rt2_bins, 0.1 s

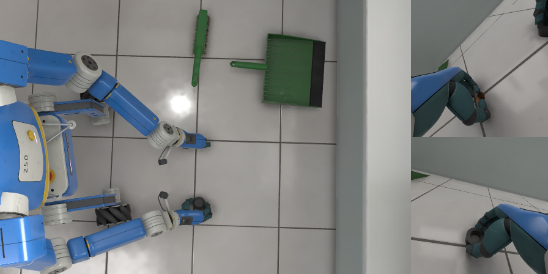R 541 -213 18, 28 38 -88, 88 -47 7, 41, tips 15 16 125, 21 71 126, 4 71 126. L 558 -4 -4, 0 0 -100, -99 14 0, 10, tips 17 -28 106, 18 -63 108, 6 -44 74. Base. Camera 590 -174 1926, 0 10 -100, 99 -15 -1

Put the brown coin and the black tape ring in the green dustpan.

0 128 128 128 128 128 128 189 128 131 127 128 127 128 128 128 128 128 128 128 128 128 128 239 128 128 128 128 128 128 128 128 128 128 128 128
